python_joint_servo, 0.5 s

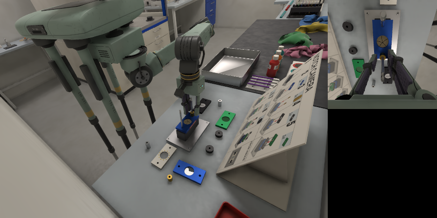R joints -57 104 65 134 63 97 16, 521 -77 96, 0 0 -100, -99 15 0, 28. Torso joints 612. Base. Camera 722 -529 532, -46 62 -64, 86 48 -16
arm.servo_j([-0.990, 1.815, 1.141, 2.342, 1.092, 1.691, 0.286])
arm.gripper.move(0.028)
torso.move(0.612)
base.move(0.000, 0.000, 0.000)

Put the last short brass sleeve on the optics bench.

arm.servo_j([-0.992, 1.805, 1.164, 2.356, 1.115, 1.677, 0.274])
arm.gripper.move(0.010)
